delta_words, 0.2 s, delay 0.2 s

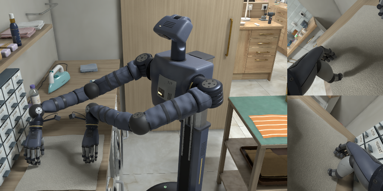R -504 852 1023, 0 100 -2, 3 -2 -100, 56, tips 15 12 124, 21 82 125, 4 82 125, -12 83 122, -28 85 109. L -273 853 1034, 0 100 -2, 5 2 100, 56, tips 15 -11 124, 21 -82 125, 4 -82 125, -12 -82 122, -27 -85 109. Base. Camera 1774, 0 45 89, 100 1 0

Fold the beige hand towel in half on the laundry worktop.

R left 1 down 5 open 1t500500500r500500500l500501500 L left 1 down 5t500500500i500500500m500500500r500500500l500501500 B500500500
